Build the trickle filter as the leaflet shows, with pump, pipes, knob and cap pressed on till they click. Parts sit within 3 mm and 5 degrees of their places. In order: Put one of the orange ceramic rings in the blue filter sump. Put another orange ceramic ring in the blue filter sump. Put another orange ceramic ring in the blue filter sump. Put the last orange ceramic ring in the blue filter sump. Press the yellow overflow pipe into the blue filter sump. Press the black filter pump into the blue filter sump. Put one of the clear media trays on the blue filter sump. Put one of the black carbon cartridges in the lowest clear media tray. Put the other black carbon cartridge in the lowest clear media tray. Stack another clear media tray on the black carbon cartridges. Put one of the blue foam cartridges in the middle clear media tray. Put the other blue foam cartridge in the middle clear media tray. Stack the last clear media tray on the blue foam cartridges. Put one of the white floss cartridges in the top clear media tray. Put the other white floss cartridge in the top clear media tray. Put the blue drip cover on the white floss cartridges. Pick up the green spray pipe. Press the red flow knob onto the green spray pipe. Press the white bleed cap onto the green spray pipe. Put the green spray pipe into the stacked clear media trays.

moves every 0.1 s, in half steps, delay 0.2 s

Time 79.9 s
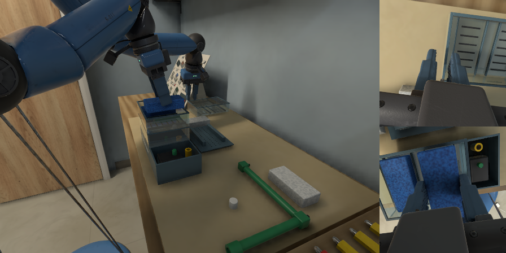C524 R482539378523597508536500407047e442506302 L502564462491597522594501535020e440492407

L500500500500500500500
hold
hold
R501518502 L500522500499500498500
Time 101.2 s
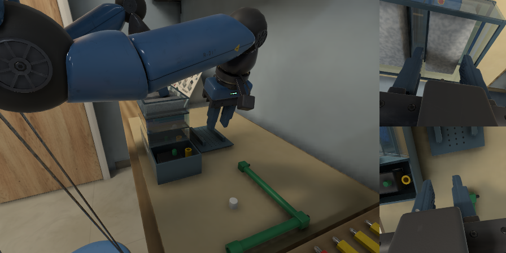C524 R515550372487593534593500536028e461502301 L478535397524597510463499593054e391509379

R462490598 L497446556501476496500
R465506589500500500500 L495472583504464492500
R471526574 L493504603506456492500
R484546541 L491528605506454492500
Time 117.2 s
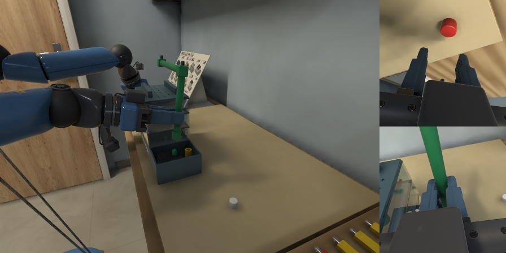C524 R492545357592516536536500407015e411509266 L453565441517590539408500540042e377509374

R500522500
hold
hold
hold
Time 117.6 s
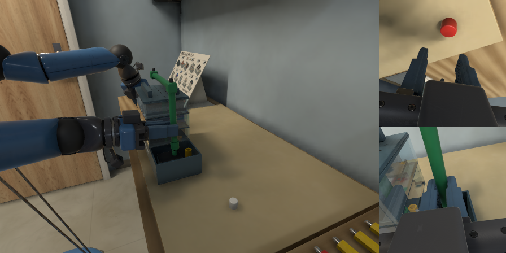C524 R491550359592512537537500407015e412509269 L454565442517590539408500540042e377509374

R500502500
R500508500500502500500
R500512500
R500514500
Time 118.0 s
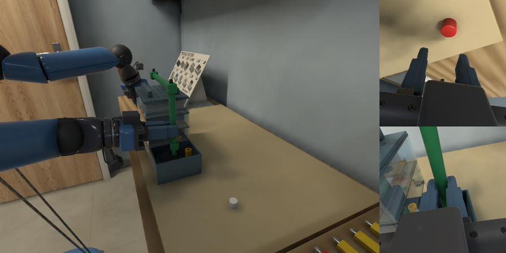C524 R491551359592512537537500407015e412509269 L453565442517590539408500540042e377509374

R500516500
R502516499
R500514500
R500514500
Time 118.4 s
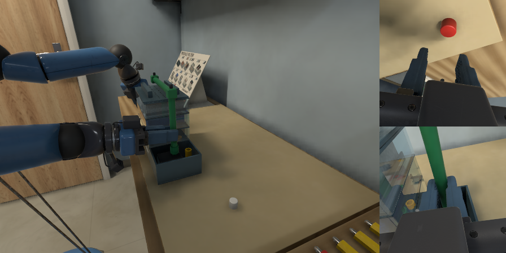C524 R491554359592512536536500407015e413509271 L453565441517590539408500540042e377509374

hold
hold
hold
L500518500
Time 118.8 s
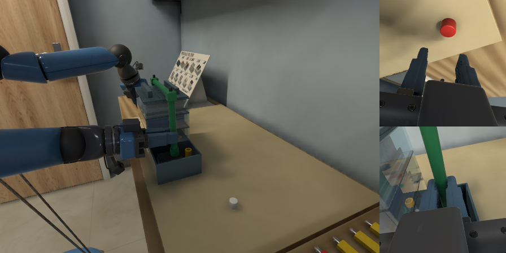C524 R491555359593511536536500407015e413509272 L453565441517590539408500540042e377509374

L497534499
L497536499
L497532499498502501500
L500520500
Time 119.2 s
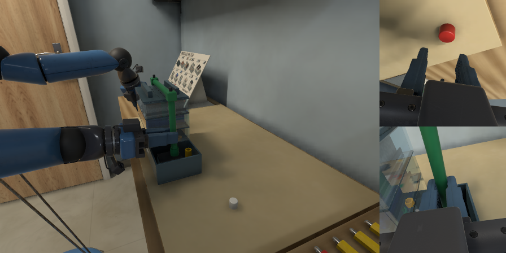C524 R491555359593511536536500407015e413509272 L453570441517590539408500540042e377509374

hold
hold
hold
hold
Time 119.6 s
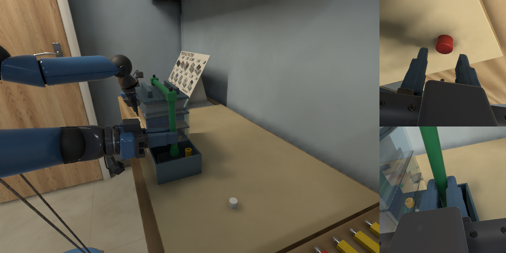C524 R491555359593511536536500407015e413509272 L452573441517591538409500541042e377509374

hold
L503502501
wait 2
L503516501503498501500
L502528499
L502528499
L501520502500500500460
L501510502500500500460
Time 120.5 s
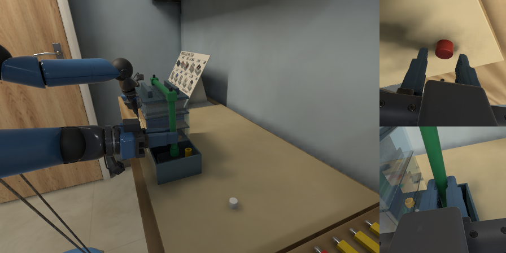C524 R491555359593511536536500407015e413509272 L452578441517590539408500540042e378509374

L501504502500500500460
hold
L502502499499500503465
hold
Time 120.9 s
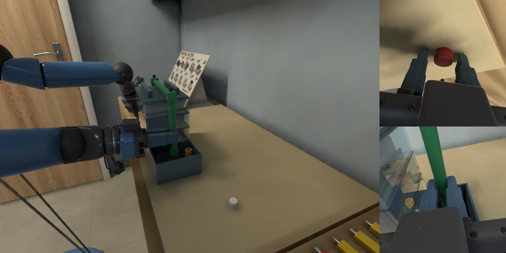C524 R491555359593511536536500407015e413509272 L452579441517590540408500540026e378509374

L503498501500500500500
L501482502
L501462502
L503444501
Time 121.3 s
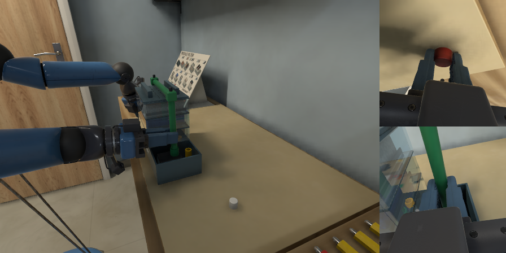C524 R491555359593511536536500407015e413509272 L452577441516590539408499540025e378509374

L503432501
L505416496500502500500
L508404487500504500500
L517398474499508503500
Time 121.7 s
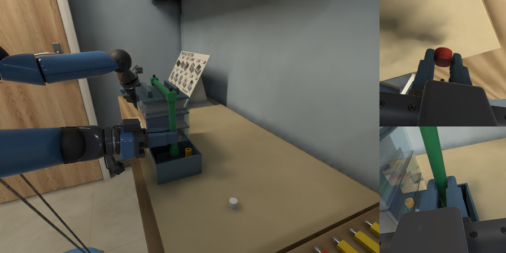C524 R491555359593511536536500407015e413509272 L452564441517590539408499540025e376509373

L523398461499512503500
L531404446500514500500
L536412434500518500500
L539420425498522501500
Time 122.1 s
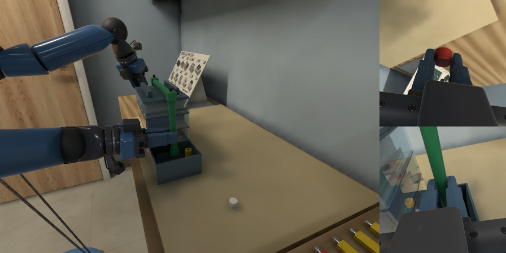C524 R491555359593511536536500407015e413509272 L456541433519590538412499547025e378509374

L543428417498524501500
L548436412498526501500
L550444407498526501500
L551452402498526501500
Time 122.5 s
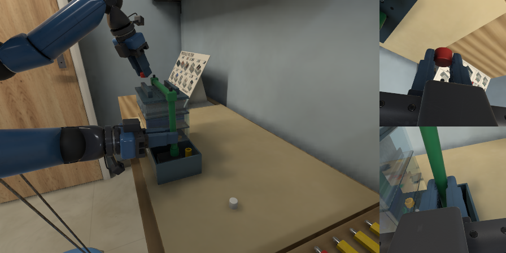C524 R491555359593511536536500407015e413509272 L465522413526590534422499563025e383509374

L552460400498528501500
L553468395498530501500
L554476393498530501500
L556488392498532501500
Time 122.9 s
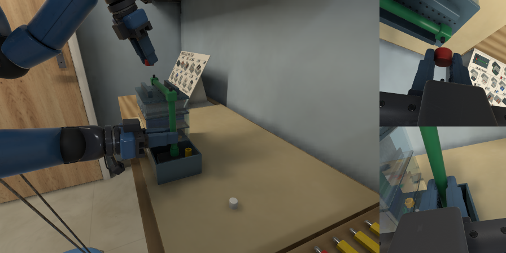C524 R491555359593511536536500407015e413509272 L474513394532590528435499576025e393507372

L554500393498532501500
L552520398497528499500
L546540408497526499500
L531548440500518500500
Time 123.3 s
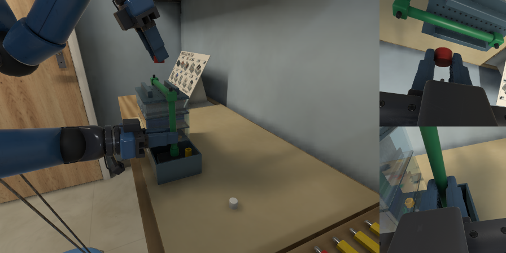C524 R491555359593511536536500407015e413509272 L486512367538591519456499590025e400505367

L516546472500508500500
L507530489
L502512499
hold
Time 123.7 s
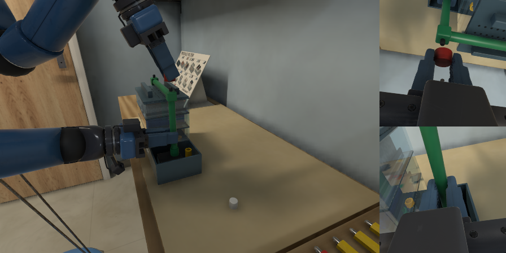C524 R491555359593511536536500407015e413509272 L490520358539591516463499593025e399506366

hold
L504504501
L504508501500502500500
L503512501
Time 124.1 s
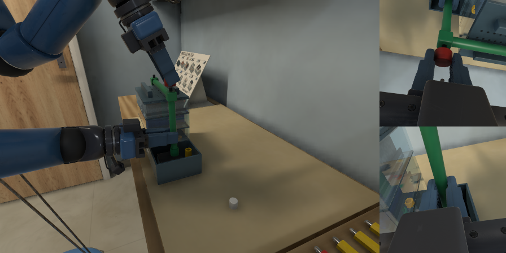C524 R491555359593511536536500407015e413509272 L490521358539591516463500593025e399506366

L501516502
L503516501
L503514501
L503510501498500501500
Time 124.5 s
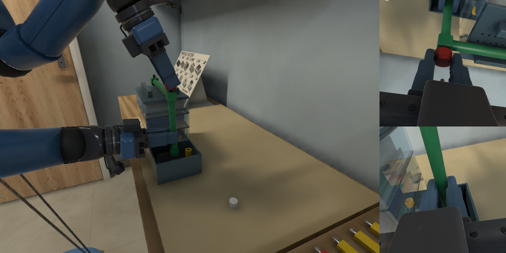C524 R491555359593511536536500407015e413509272 L490524358539591516464500593025e398506366

L503508501498500501500
hold
hold
L503502501500500500500
hold
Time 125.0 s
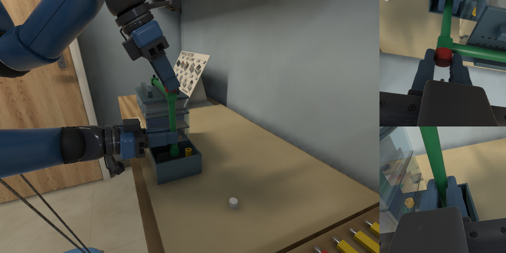C524 R491555359593511536536500407015e413509272 L490524358540590516464500593025e397506366

hold
hold
L503502501500500500514
L504502501500500500509
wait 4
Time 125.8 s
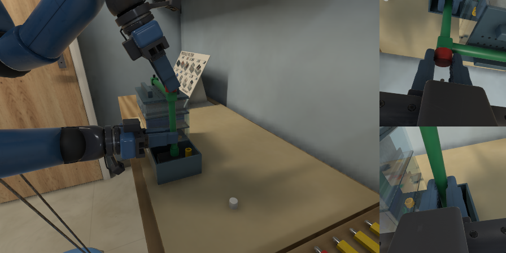C524 R491555359593511536536500407015e413509272 L490524358540590516464500593034e397506366

L501492502498500501500
L501472502
L512460490500502500500
L540462466501508496500
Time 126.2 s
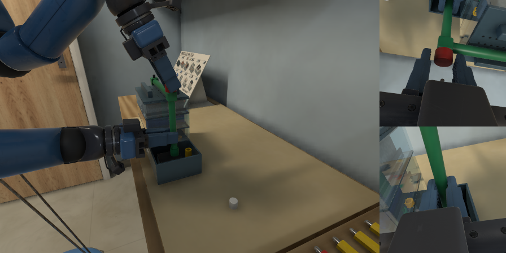C524 R491555359593511536536500407015e413509272 L490521358540590515464500593034e398506366

L562482445504514492500
L574518430503516491500
L576550428503516489500
L569570434503516489500
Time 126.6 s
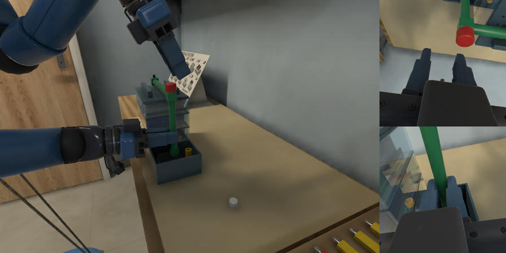C524 R491555359593511536536500407015e413509272 L500517349545588514471500596034e407502361

L564584442501514491500
L555594449500512492500
L547602456500512492500
L539608463500510492500
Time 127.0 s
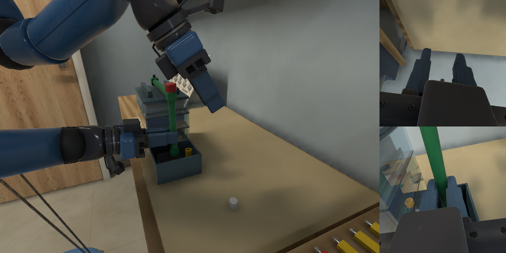C524 R491555359593511536536500407015e413509272 L515533335552585510482499598034e412500357

L531612471500508494500
L521614481
L512606490499504498500
L505582496
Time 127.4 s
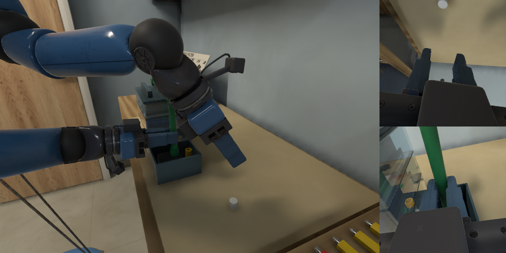C524 R491555359593511536536500407015e413509272 L523560327556583507488499599034e418496353

L502552499
L500524500
hold
L501502502
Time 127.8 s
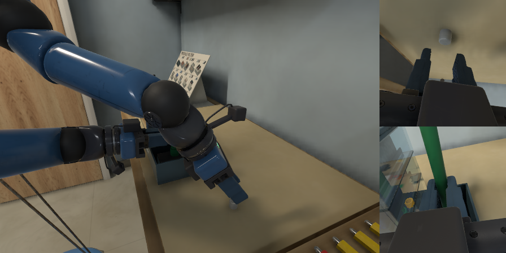C524 R491555359593511536536500407015e413509272 L523572326557582506489499599034e423492351

hold
L503502501
hold
L503512501
L501528502499498498500
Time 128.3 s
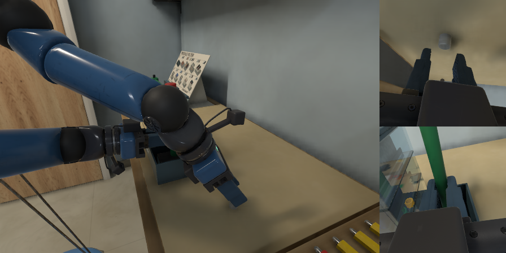C524 R491555359593511536536500407015e413509272 L523572326557582506489500599034e423492351

L501528502
L500522500500500500466
L502512499
hold
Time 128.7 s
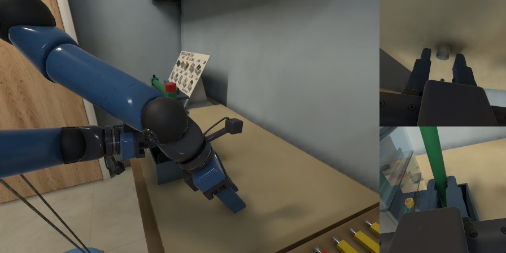C524 R491555359593511536536500407015e413509272 L523578326557582507489500599034e426489349

L503502501
hold
hold
L503500501
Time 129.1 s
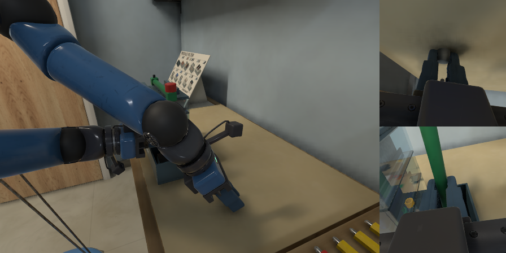C524 R491555359593511536536500407015e413509272 L523578326557582507489500599017e427489349

L503486501
L503468501
L501448502
L501432502
L497420505
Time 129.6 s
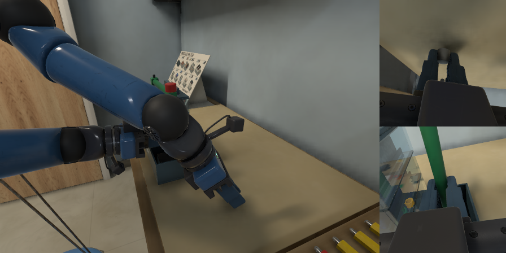C524 R491555359593511536536500407015e413509272 L523573326557582507489500599017e422493351

L495410512500498500500
L489404524500494500500
L482402535501492502500
L471406549501490502500
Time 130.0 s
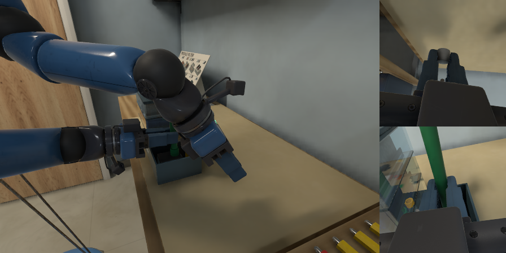C524 R491555359593511536536500407015e413509272 L522554328557582507488500599017e414498355

L465414561500488500500
L460424571500486500500
L456432579501484502500
L451440583501482502500
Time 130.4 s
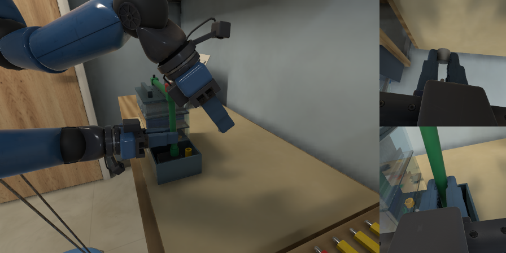C524 R491555359593511536536500407015e413509272 L515533339557582511480501598017e407502360

L448448588503482501500
L445458591503482501500
L443464593501480502500
L442470596501480502500
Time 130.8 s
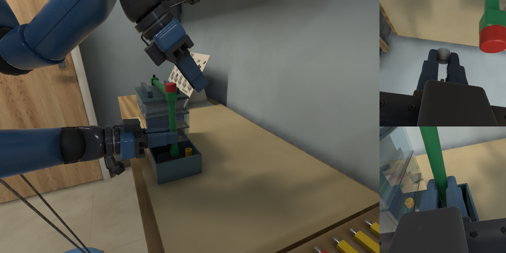C524 R491555359593511536536500407015e413509272 L503520357555582518468500595017e399506366

L441478598500480500500
L439486599500478500500
L439494599503478501500
L440508596503480501500
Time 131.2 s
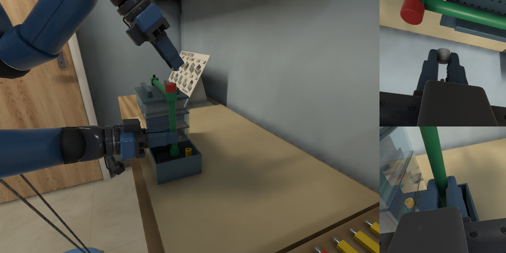C524 R491555359593511536536500407015e413509272 L489514378552582525455501589017e390508371

L445522591501482502500
L460534567501486502500
L479538538500492500500
L493528517500496500500
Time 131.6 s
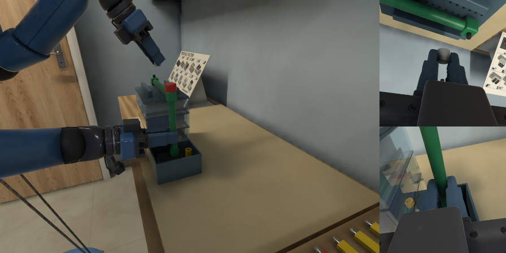C524 R491555359593511536536500407015e413509272 L476516397547582532443500582017e380509372

L500512506
hold
hold
L503504501502500499500
